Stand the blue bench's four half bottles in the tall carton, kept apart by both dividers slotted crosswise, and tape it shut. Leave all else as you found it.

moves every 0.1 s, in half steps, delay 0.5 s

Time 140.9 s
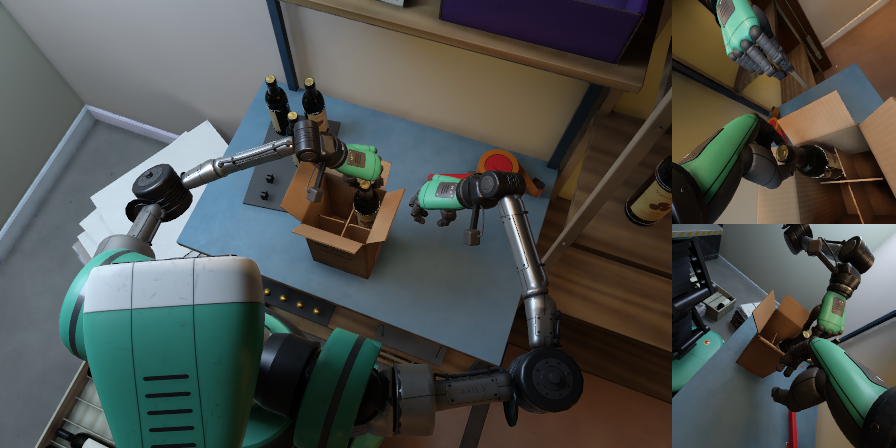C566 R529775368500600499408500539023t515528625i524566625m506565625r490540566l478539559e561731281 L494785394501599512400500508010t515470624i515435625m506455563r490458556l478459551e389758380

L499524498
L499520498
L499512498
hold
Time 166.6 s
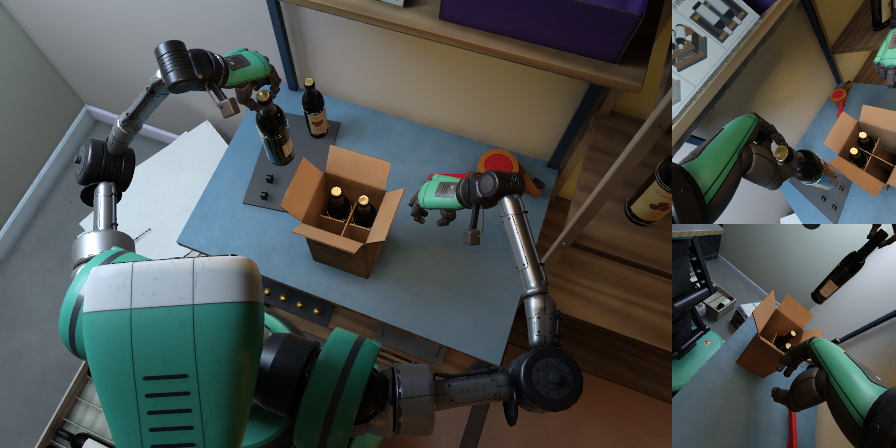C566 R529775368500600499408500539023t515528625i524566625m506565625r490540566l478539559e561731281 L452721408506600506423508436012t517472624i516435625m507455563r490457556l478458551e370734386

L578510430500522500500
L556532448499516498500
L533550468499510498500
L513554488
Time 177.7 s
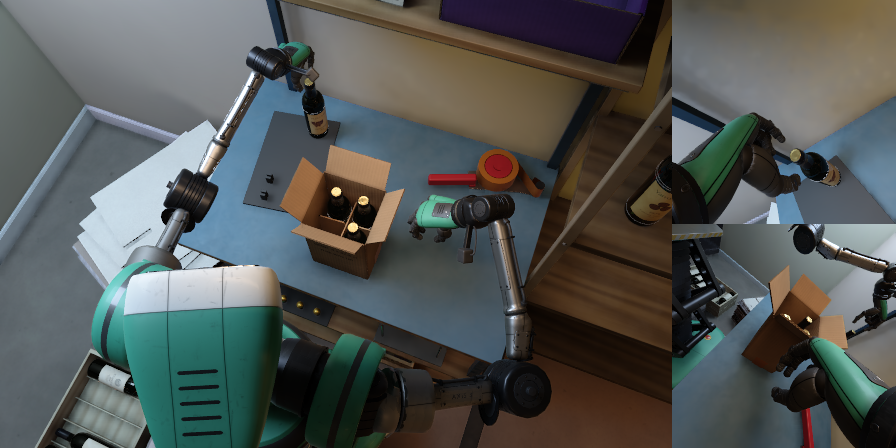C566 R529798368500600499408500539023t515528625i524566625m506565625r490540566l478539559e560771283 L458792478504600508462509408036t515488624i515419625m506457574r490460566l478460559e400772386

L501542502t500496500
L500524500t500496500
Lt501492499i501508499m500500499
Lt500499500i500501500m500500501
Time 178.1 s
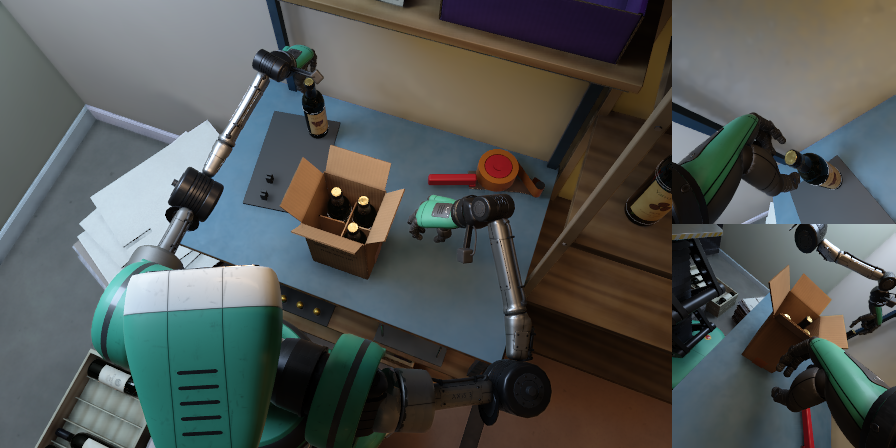C566 R529798368500600499408500539023t515528625i524566625m506565625r490540566l478539559e559771283 L460800482503600508463508407031t515485624i515422625m506457574r490460566l478460559e403770386

Lt500496499i500505499m499500500
Lt501485497i502515497m500500498r500500498l501500498
Lt500497501i500503501m500499500r500500501l501500500
Lt499503501i499497501m500500501r500500501
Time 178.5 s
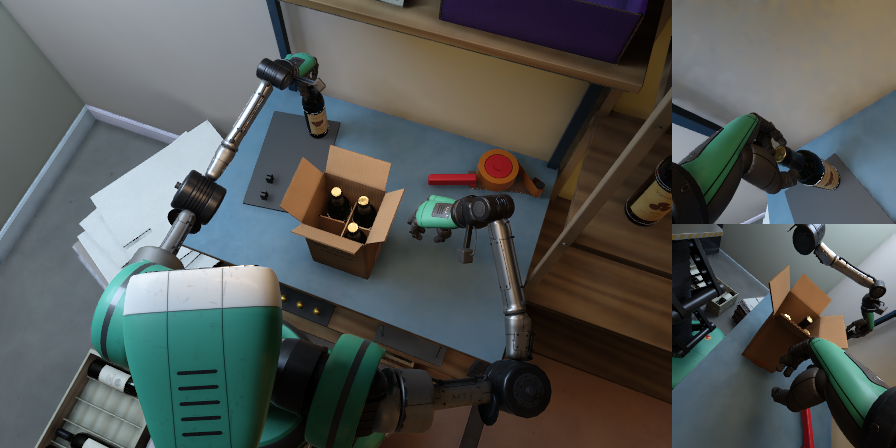C566 R529798368500600499408500539023t515528625i524566625m506565625r490540566l478539559e559771283 L460807482503600508463509408024t515480624i515426625m506457574r490460566l478460559e404772385

Lt501489498i501510497m500499500r500500499l500501500
Lt502475492i503524491m500500497r500500497l500500497
Lt503467487i505530486
Li505529487m500500497r500500497
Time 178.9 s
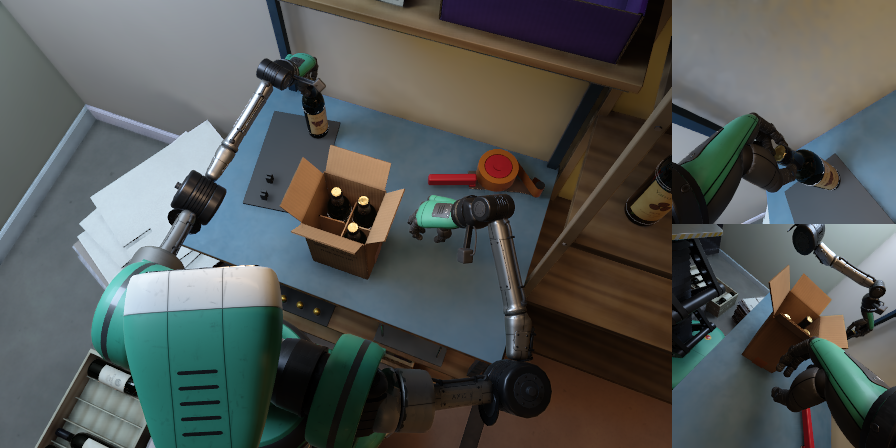C566 R529798368500600499408500539023t515528625i524566625m506565625r490540566l478539559e559771283 L460807482503600508463509408013t516473623i516435624m506457573r490460565l479460558e404772385

Lt503467487i506531486m500500497r500500497l501499498
Lm500500497l501499498
Lm500500497r500500497l500499498
Lt503467486m500500497l500500498
Lm500500497r500499497l500500498
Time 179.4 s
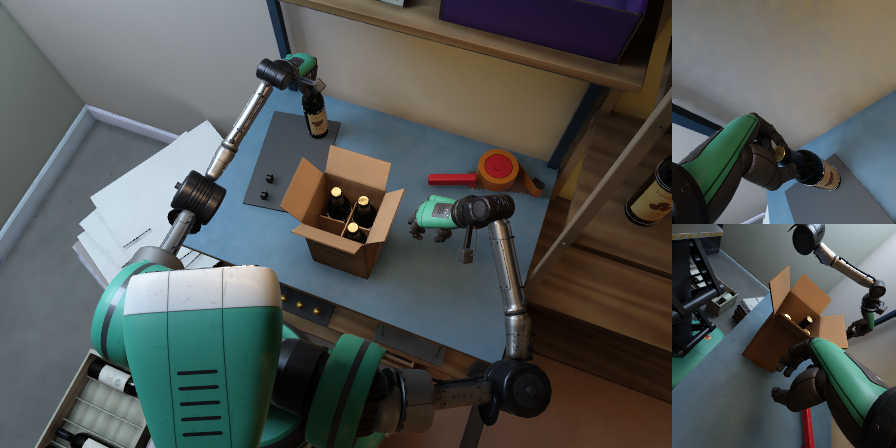C566 R529798368500600499408500539023t515528625i524566625m506565625r490540566l478539559e559771283 L460807482503600508463509407011t516472624i515436624m506456571r490460563l479461557e404772385

hold
Lm500499498l500499498
L500498500i506532485m500499498r499499499
L499480498
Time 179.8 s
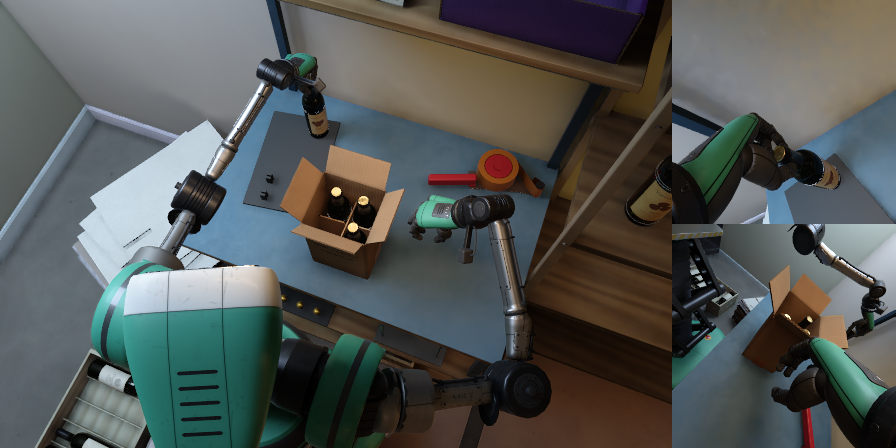C566 R529798368500600499408500539023t515528625i524566625m506565625r490540566l478539559e559771283 L460807482503600508463509408011t516472624i515436624m506456567r490460560l479460554e404772385

L498460497
L494442485502504499500r500499499
L488432467502506499500
L478428444500508500500
L471424427498510501500
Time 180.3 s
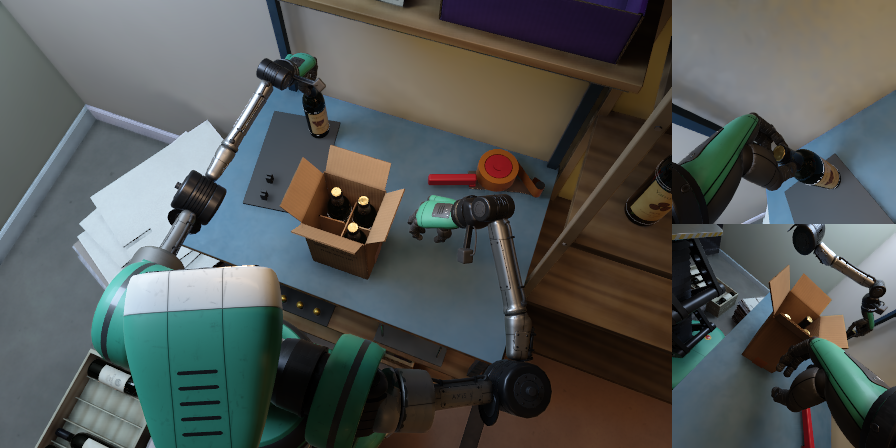C566 R529798368500600499408500539023t515528625i524566625m506565625r490540566l478539559e559771283 L460807482503600508463509408011t516471624i515436624m506455564r490459557l478459551e404772385

L466426418498512501500
L467426415498512501500
L466426418498512501500e452510499
L466424418498512501500
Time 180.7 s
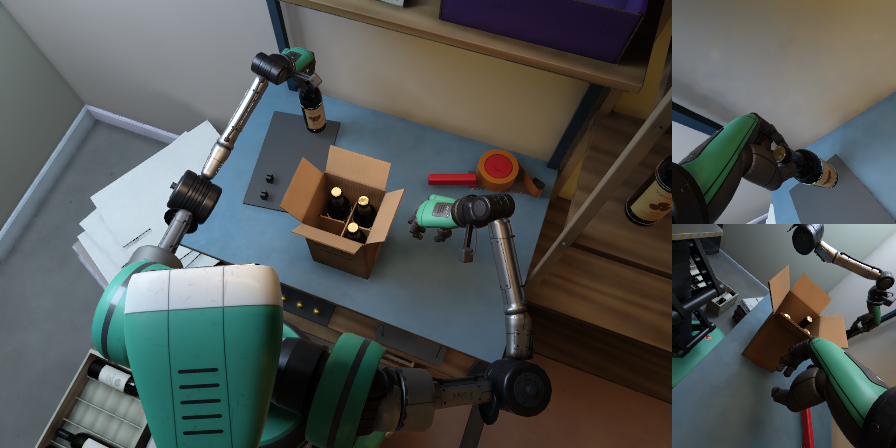C566 R529798369500600499408500539023t515528625i524566625m506565625r490540566l478539559e559771283 L459798479504600509461509408011t515472624i516436624m507455563r490458556l478459551e400773385

L466426418498512501500
L468424417498512501500
L468428419498512501500
L470430425498512501500
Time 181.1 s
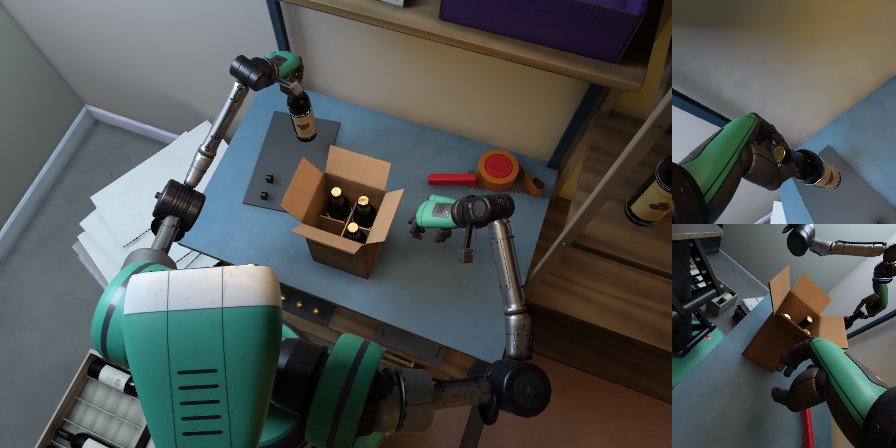C566 R529798369500600499408500539023t515528625i524566625m506565625r490540566l478539559e559771283 L452783463504600508455509411011t515472624i516436624m507455563r490458556l478459551e389780384

L477444442497508500500e479480506
L483460460497506500500e472476506
L490478480e478482504
L497490492
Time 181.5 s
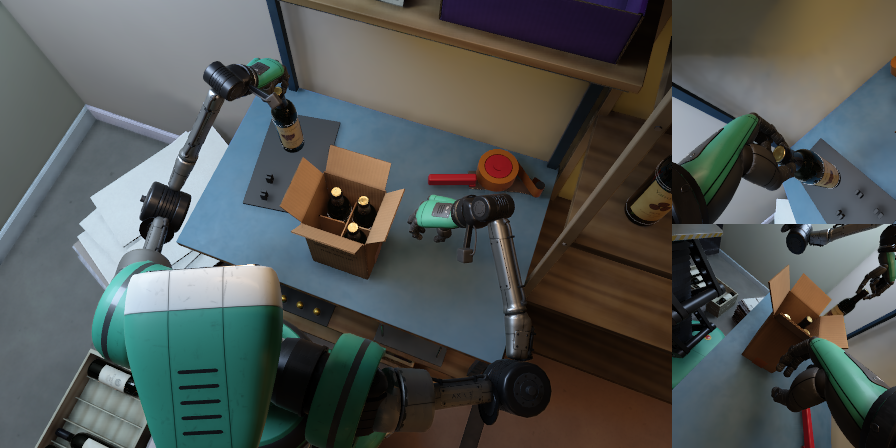C566 R529798369500600499408500539023t515528625i524566625m506565625r490540566l478539559e560771283 L446769446504600508447509415011t515472624i516436624m507455563r490458556l478459551e382780384

hold
hold
R499494498 L500490497
R499480498e494498502 L498476497e502482499
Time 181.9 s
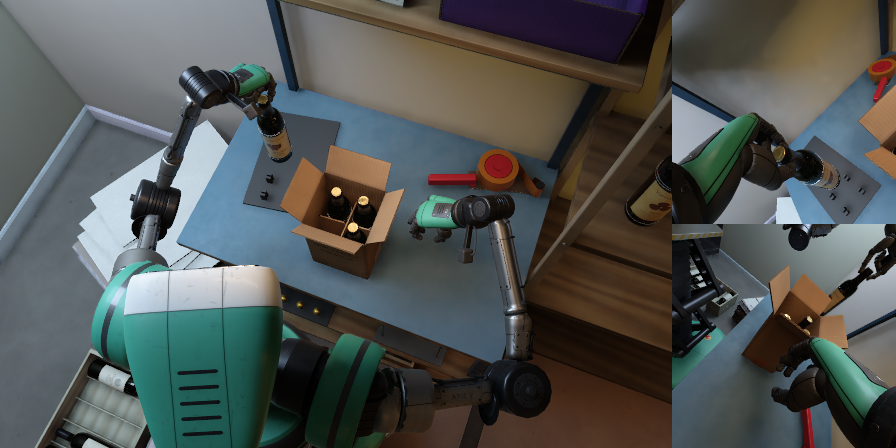C566 R529798368500600499408500539023t515528625i524566625m506565625r490540566l478539559e559771283 L441758434505600508442509419011t515472624i516436624m507455563r490458556l478459551e377777385

R499464498e489490506 L498460497e501464494
R499450498e486478505 L499444498e501448494
R499444496e488472507 L500442497e502444496
R500448497e489470506 L500446497e502448496
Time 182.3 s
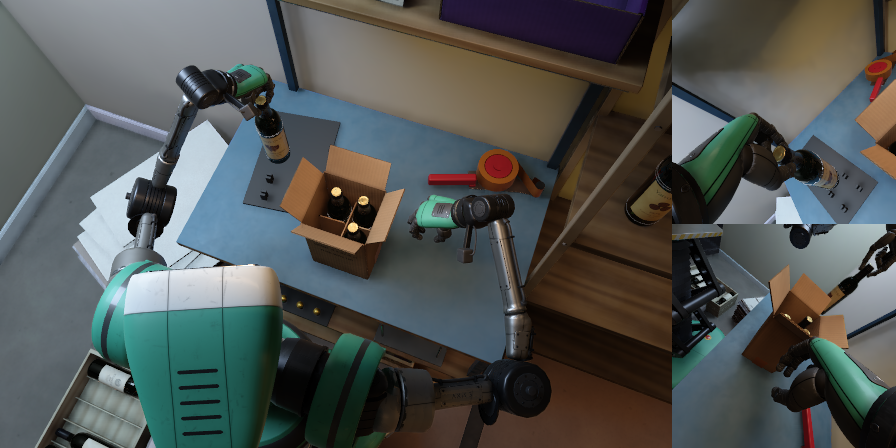C566 R529798369500600499408500539023t515528625i524566625m506565625r490540566l478539559e559771283 L440757433504600507442508419011t515472624i516436624m507455563r490458556l478459551e376776385

R500456500e491468504 L502452499e501452494
R500460500500500500500e492468503 L500456500e499456496
R500460500e491472504 L500458500e499458496
R500464500e491474504 L500462500e499460496
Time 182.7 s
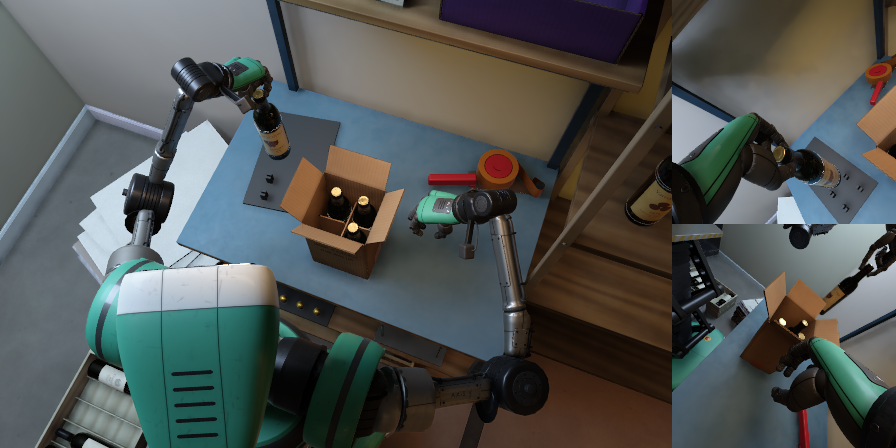C566 R529791369500600499408500539023t515528625i524566625m506565625r490540566l478539559e558768284 L440750433505600507442508419011t515472624i516436624m507455563r490458556l478459551e377769385

R499474498e491474502 L500470500e497466492
R499488498e491488502
hold
R500502500
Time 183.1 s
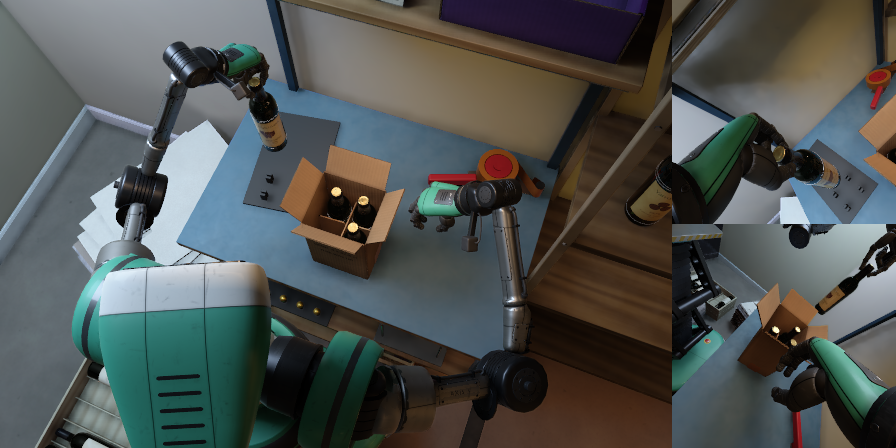C566 R529781368500600499408500539023t515528625i524566625m506565625r490540566l478539559e556762285 L440740433505600507442508419011t515472624i516436624m507455563r490458556l478459551e377759384

hold
hold
L502472486500508500500e495484506
L505452469502516499500e486464511
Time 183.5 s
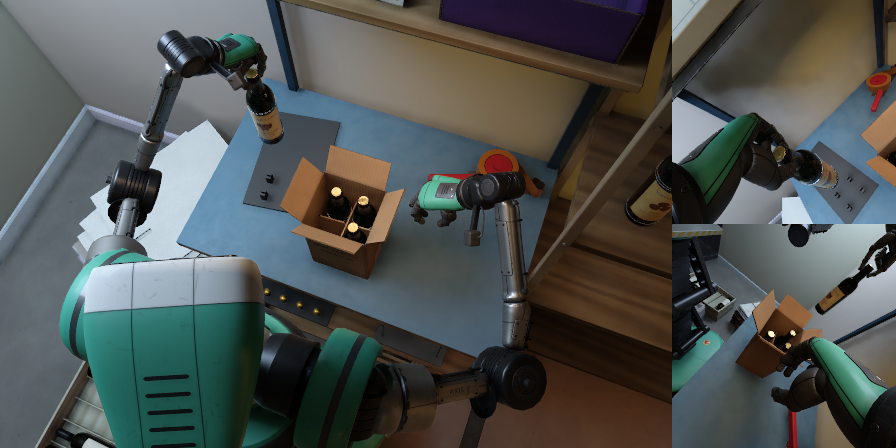C566 R529775368500600499408500539023t515528625i524566625m506565625r490540566l478539559e554757286 L440734433505600507442508419011t515472624i516436624m507455563r490458556l478459551e376752382

L511436452502526499500e480448513
L521432437500532500500e477436512
L534444422500536500500e477438509
L547462415498538501500e485450506
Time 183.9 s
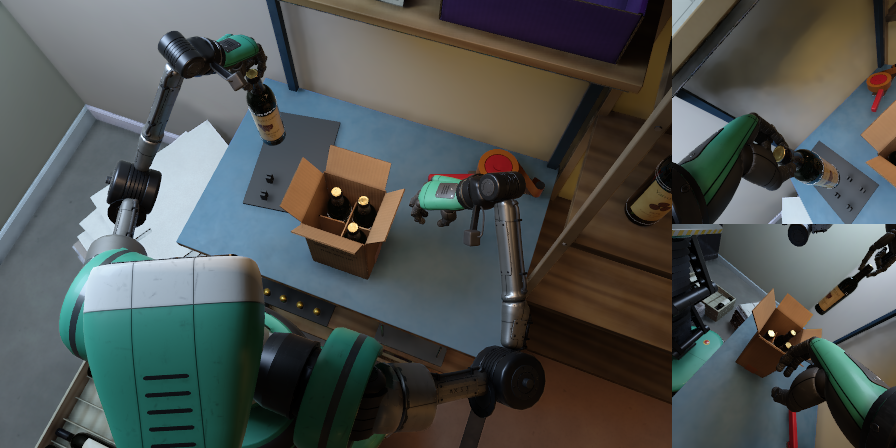C566 R529776369500600499408500539023t515528625i524566625m506565625r490540566l478539559e554758286 L440735433504600507442508419011t515472624i516436624m507455563r490458556l478459551e376753382

L556480411498536501500e505468506
L562492409498536501500
L564498408497536500500
L562496409499534498500e531488505
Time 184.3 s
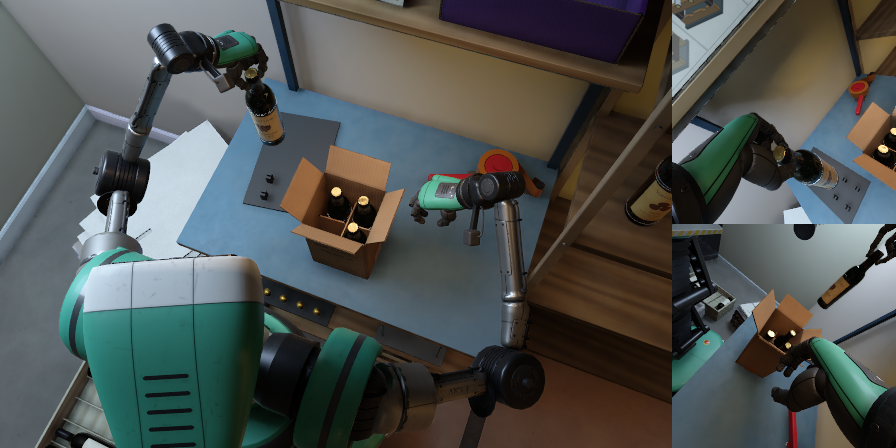C566 R529776369500600499408500539023t515528625i524566625m506565625r490540566l478539559e554758286 L443725425506600507429509430011t515472624i516436624m507455563r490458556l478459551e373743385

L559502411500532500500t505467486i505531486r500499500e525486504
L552512419498530501500e530498503
L537534443497522500500
L523550468499512498500
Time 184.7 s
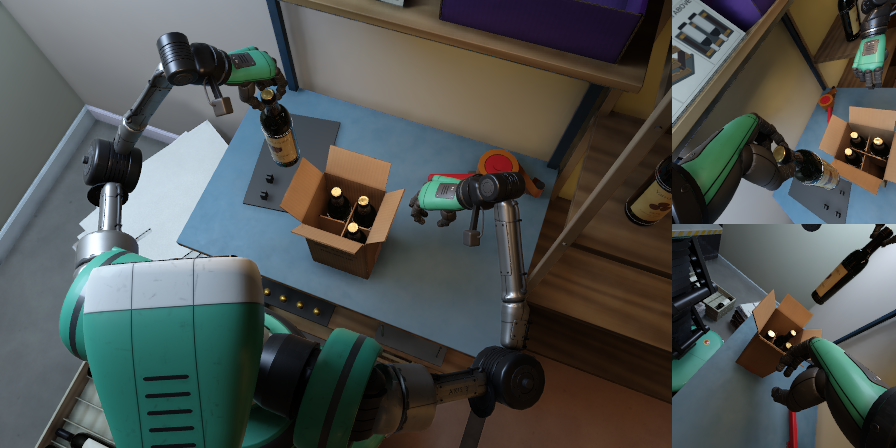C566 R529776368500600499408500539023t515528625i524566625m506565625r490540566l478539559e554758286 L454720407506600505413508451011t515472624i516436624m507455563r490458556l478459551e373736386

L509552488500506500500
L500542497
L497522500
L499506498
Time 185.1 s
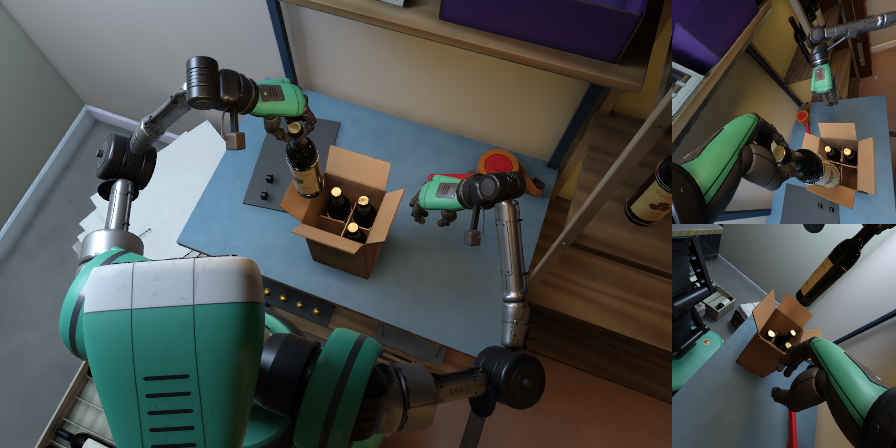C566 R529776368500600499408500539023t515528625i524566625m506565625r490540566l478539559e554758286 L466722388506600503404507472011t516472624i516436624m507455563r490457556l478459551e380735387

hold
hold
hold
L500516500
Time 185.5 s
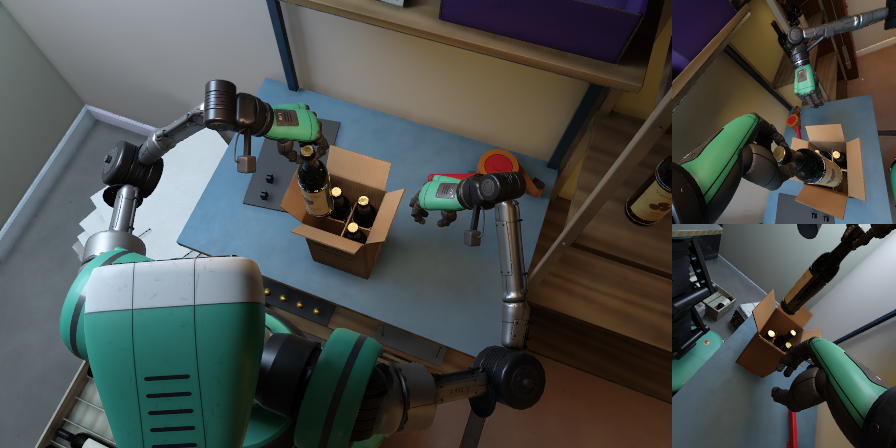C566 R529776369500600499408500539023t515528625i524566625m506565625r490540566l478539559e554758286 L470732384506600503403507478011t516472624i516436625m507455563r490457556l478459551e379741386

L498538501
L497556500
L497560500
L499564498
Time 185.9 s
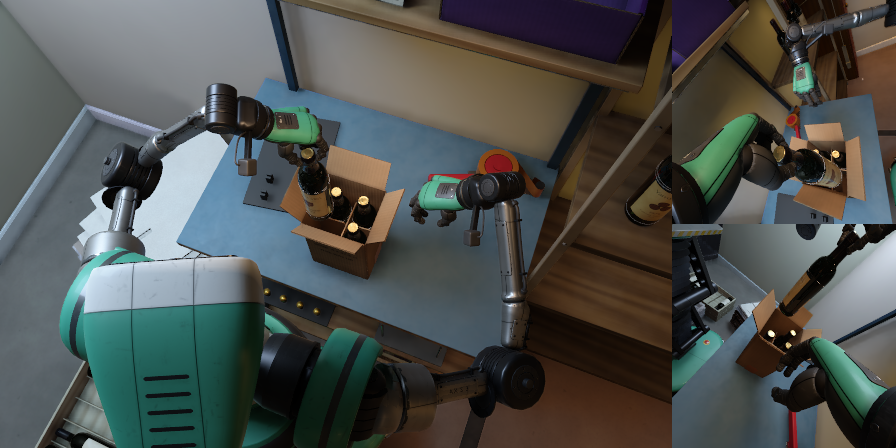C566 R529776368500600499408500539023t515528625i524566625m506565625r490540566l478539559e554758286 L469734384506600503403507478011t516472624i516436625m507455563r490457556l478459551e379742386

L499568498
L496582495
L495602494t504471488i506535485
L498582497
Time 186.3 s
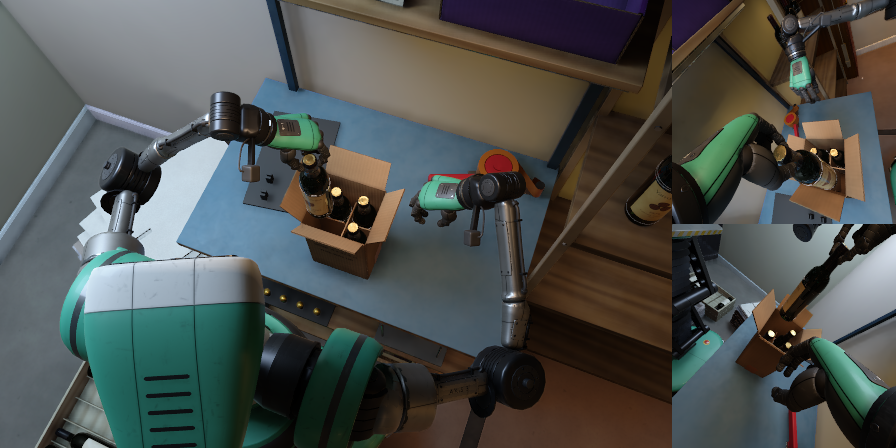C566 R529776369500600499408500539023t515528625i524566625m506565625r490540566l478539559e554758286 L469741384506600503403507478011t516472624i516436625m507455563r490457556l478459551e376746384

L498544501
L498520501t502468486i505532486
Lt502466485i506530487
hold
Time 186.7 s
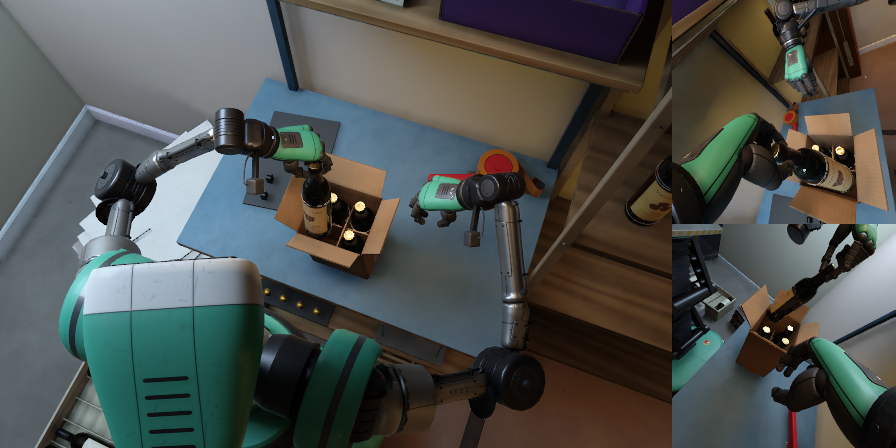C566 R529775368500600499408500539023t515528625i524566625m506565625r490540566l478539559e554758286 L469752384507600503403508478009t515467622i516432625m507455563r490457556l478459551e372753382

hold
hold
Lt508465485
L499496498
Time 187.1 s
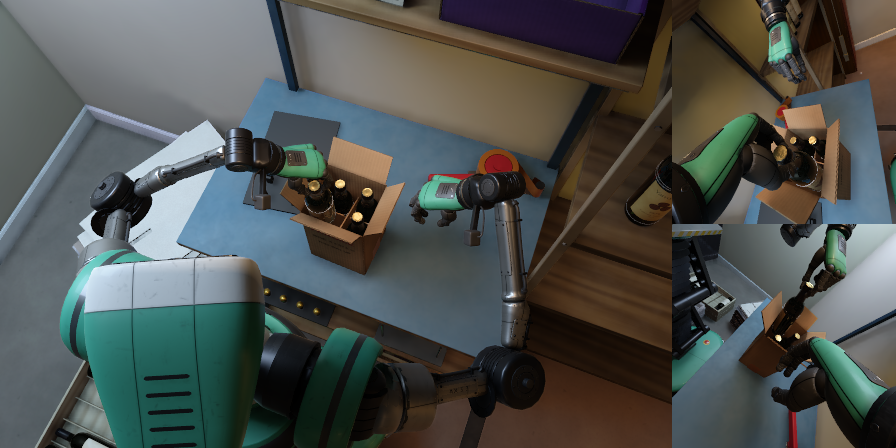C566 R529776369500600499408500539023t515528625i524566625m506565625r490540566l478539559e554758286 L469766384507600502403507478011t514472624i516436625m507455563r490457556l478459551e367759378

L498498501
L499500506
L499500506
L499500506
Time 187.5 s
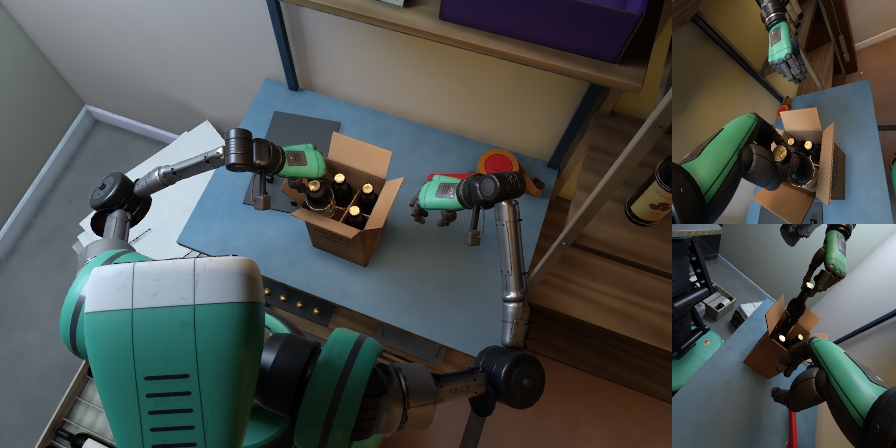C566 R529776369500600499408500539023t515528625i524566625m506565625r490540566l478539559e554758286 L469765384507600503403507478011t512471623i515436625m507455563r490457556l478459551e367759378

L499500506
L499500508
L499500508
L498500507
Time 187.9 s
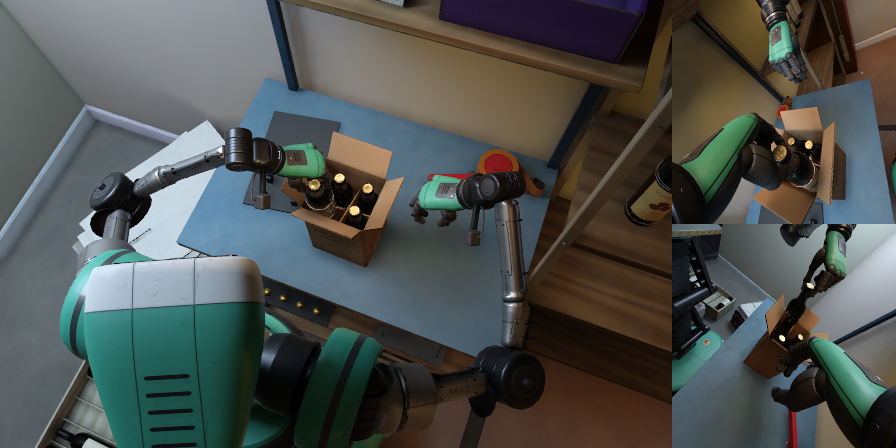C566 R529776369500600499408500539023t515528625i524566625m506565625r490540566l478539559e554758286 L469766385507600503403507478011t513471624i515435625m507455563r490457556l478459551e367759378

L499500506
L500498507
L500498507
L500498507
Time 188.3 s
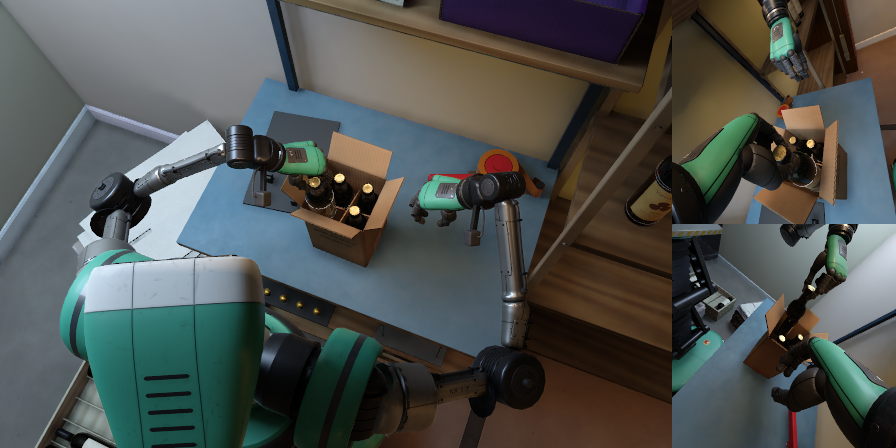C566 R529776369500600499408500539023t515528625i524566625m506565625r490540566l478539559e554758286 L469766387507600503403507478011t513471624i515435625m507455563r490457556l478459551e367759378

L500500507
L498500507
L498500507
L499498508
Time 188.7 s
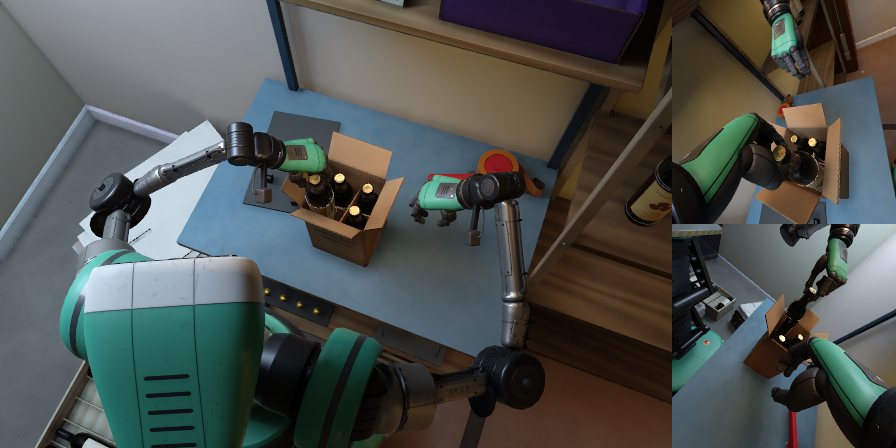C566 R529776369500600499408500539023t515528625i524566625m506565625r490540566l478539559e554758286 L469767389507600503403507478011t513471624i515435625m507455563r490457556l478459551e367759378

L500500507
L499504506
L500516503t505465483i505529487
L498530501
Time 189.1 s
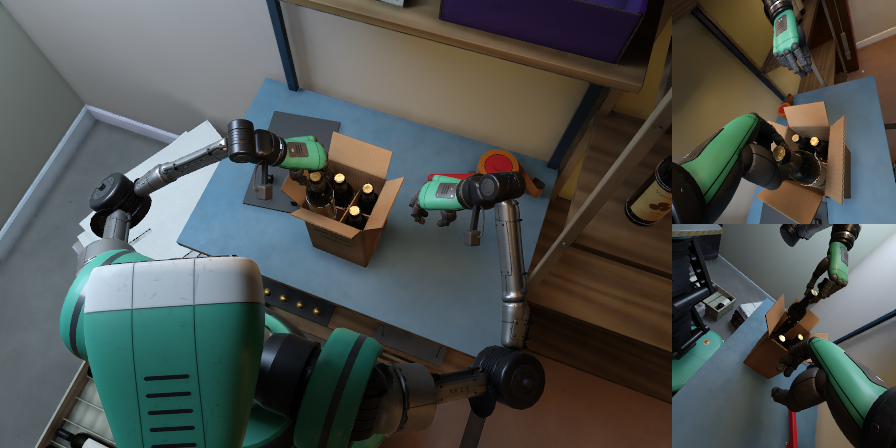C566 R529776369500600499408500539023t515528625i524566625m506565625r490540566l478539559e554758286 L469768390507600502403507478011t514471624i515435625m507455563r490457556l478459551e367759378

L500544500
L500556500
L500570500t507467485i501531486
L500578500
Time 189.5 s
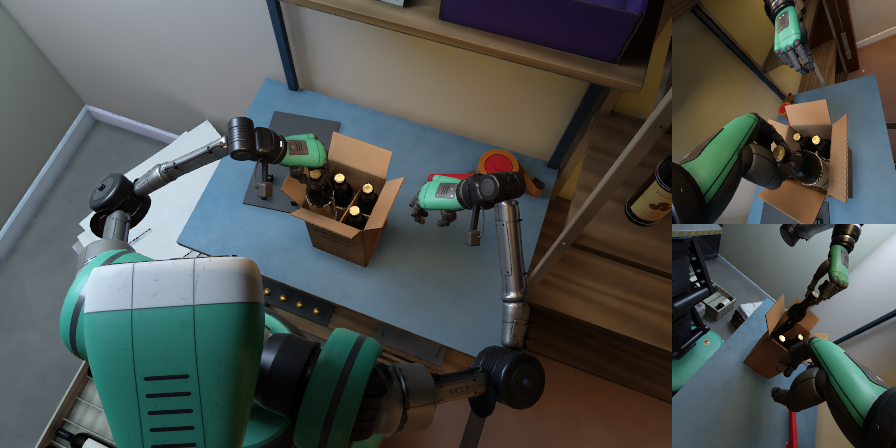C566 R529776369500600499408500539023t515528625i524566625m506565625r490540566l478539559e554758286 L469769392507600502403507478011t515471624i515435625m507455563r490457556l478459551e367759378

L500580500
L500576500
L498562501
L499546498
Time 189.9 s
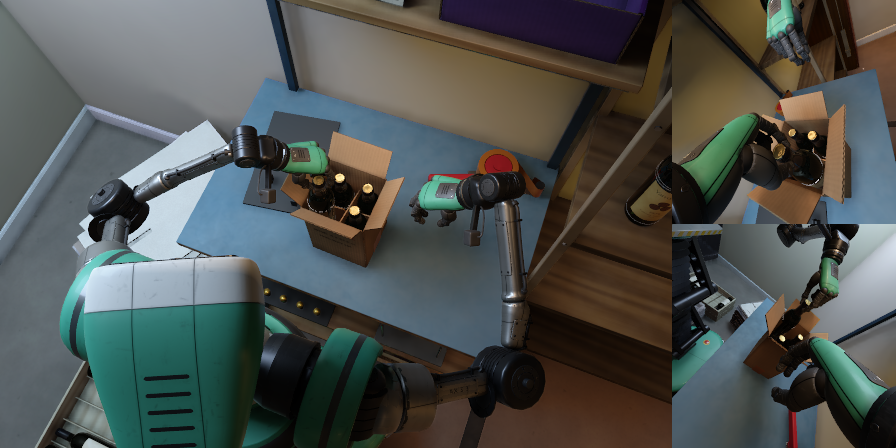C566 R529776369500600499408500539023t515528625i524566625m506565625r490540566l478539559e554758286 L469778392507600502403507478009t513469623i520434626m507455563r490457556l478459551e365763375

L499532498
L500526500
L500522500t502466484i506530487
L499522498
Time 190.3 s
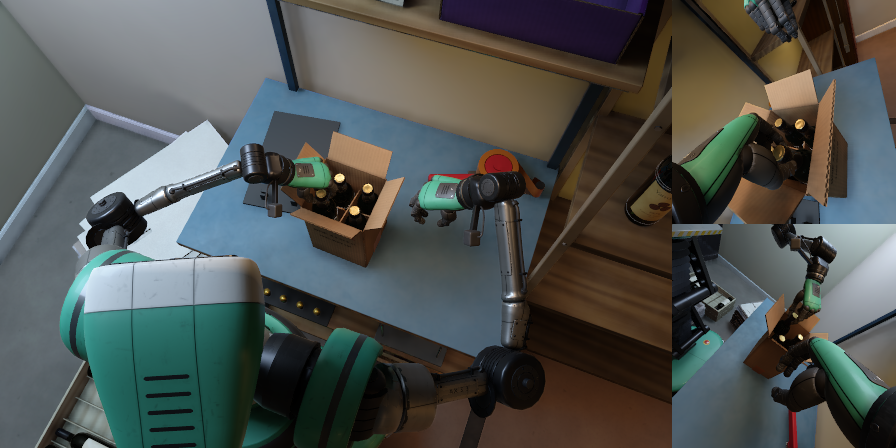C566 R529776369500600499408500539023t515528625i524566625m506565625r490540566l478539559e554758286 L469795393506600502403507478010t518470623i515434625m507455563r490457556l478459551e362768371

L499512498
hold
hold
L499500498t500475490i504522492
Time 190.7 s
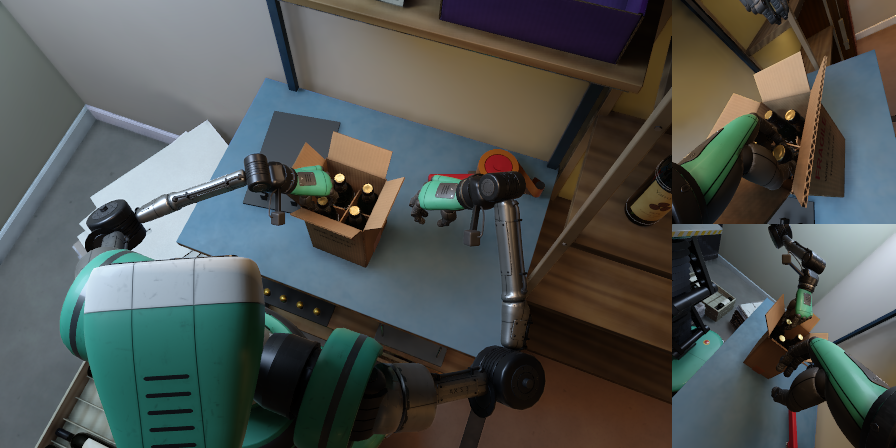C566 R529776369500600499408500539023t515528625i524566625m506565625r490540566l478539559e554758286 L469804393507600503403507478010t518470623i515434625m507455563r490457556l478459551e361771368

Lt500493498i501507499
L498500497t500501500i500499500
R498502501 L498498497t501502500i500499500
R490516513 L498486497t501502500i500499500
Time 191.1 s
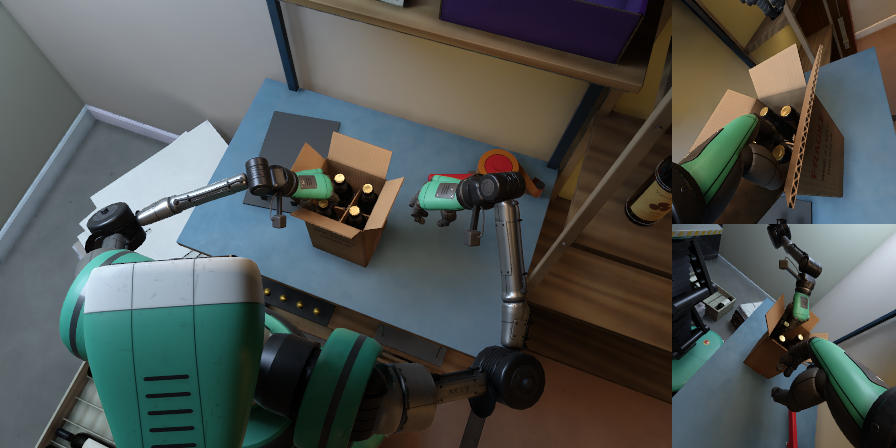C566 R529776368500600499408500539023t515528625i524566625m506565625r490540566l478539559e554758286 L469807393507600503403507478010t517470623i515434625m507455563r490457556l478459551e361772367

R479534528500502500500 L498470497t501502500i500499500
R468548544499504498500 L498448497t501503500i500497500
R458554551499504498500 L499428498t501504500m500500501e503474520
R442542553 L501408502t499512500i500492500m500501505r500502504l501502503
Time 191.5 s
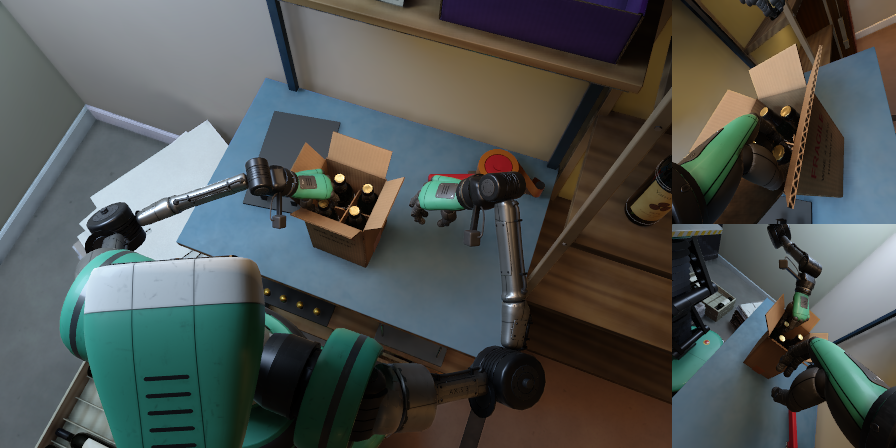C566 R529776369500600499408500539023t515528625i524566625m506565625r490540566l478539559e554758286 L469807393507600503403507478013t517471624i515432626m507455563r490457556l478459551e361772367

R430522550 L498396507499502498500t498514501i500487500m500502507r500501503l500502505
R420502547 L476408515499512498500t498516501i500484500m500501507r500502507
R414498542m500507502 L455426526499520498500t499516500i501483500m500500506
R410510540m501511503 L436456538499528496500t499512500r500501505l501500502
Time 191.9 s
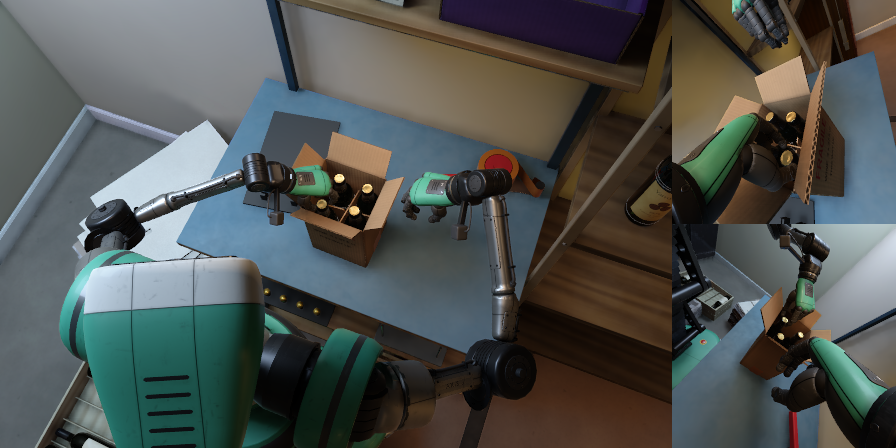C566 R524783375500600498408501540023t515528625i524566625m506565625r490540566l478539559e552761290 L469799392507600503403507478017t517474624i515430625m507455563r490457556l478459551e361770368

R415524536m501512504 L427480542498532494500i500495500m500500503r500500502
R434542529m501515505 L424494542498532494500r500500502l500500502
R456554518i500502501m501517506 L425496543499532496500t500501500l500500502
R474554512m501516505 L428496541499532496500
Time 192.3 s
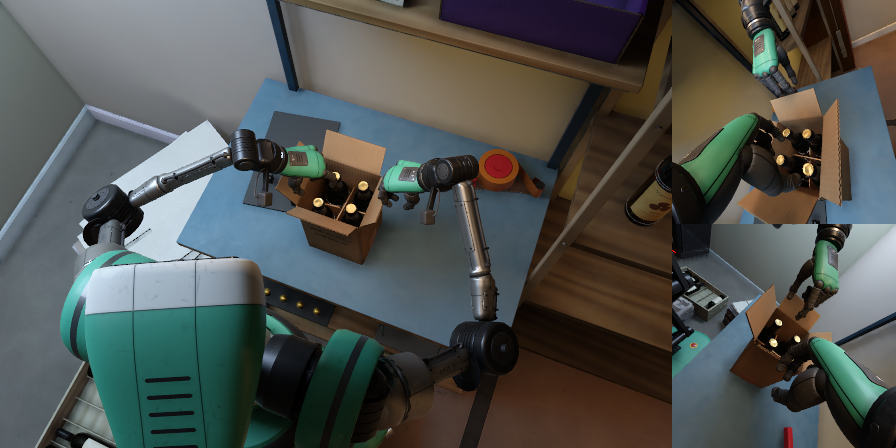C566 R510786385500600499409500541018t515528625i524565625m506557622r490540566l478539559e546764300 L466780394507600502402508484040t516491625i515414626m507457571r490459562l478461556e361763374

R483546508m500511503 L430498540499532496500
R492526503i500499500m500503501 L433510534499532496500l500500501
R496512498499502498500m500500499 L439526533498530494500
R504482502499504498500m500496499 L453546527497526492500
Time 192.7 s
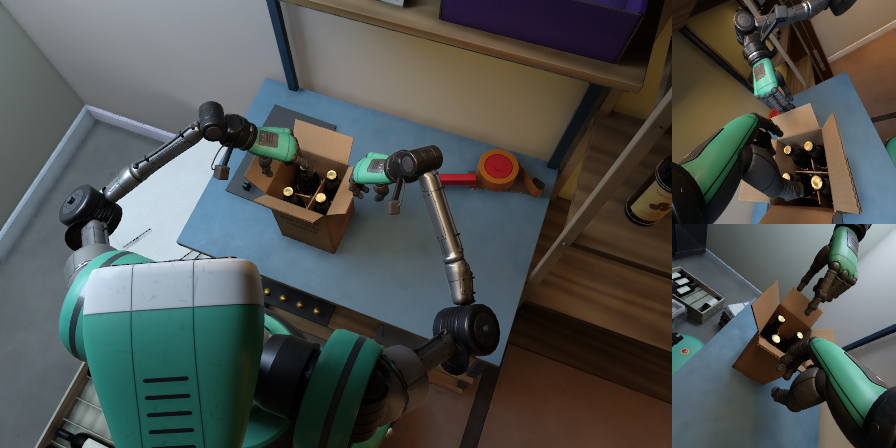C566 R496791392500600499409500541020t515528625i524565625m506561624r490540566l478539559e539767309 L451776402511599500401511505054t515500625i515406626m507457574r490460566l478461558e352759372

R515454506499506498500m500494498 L469560518497522492500
R524432509499508498500m499494499 L483560508498516494500
R530422513499510498500m500496499 L496548501499510496500
R531424532498514501500 L517526490499504496500
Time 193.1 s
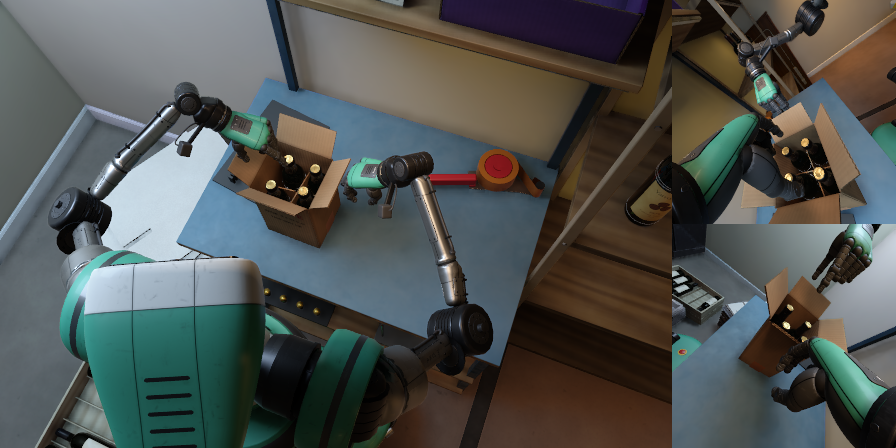C566 R493798393499600499409500541027t515528625i524566626m507573628r490540566l478539559e537770309 L437777409515599497405515527054t515501625i515406626m507457574r490460566l478461559e347757370

R530438557496518501500 L537508480499502496500
R528464584493520500500 L556498471496500495500
R526486603491522502500 L567492466498500494500e522510506
R525500611492524503500 L573488461500500493500e522510506
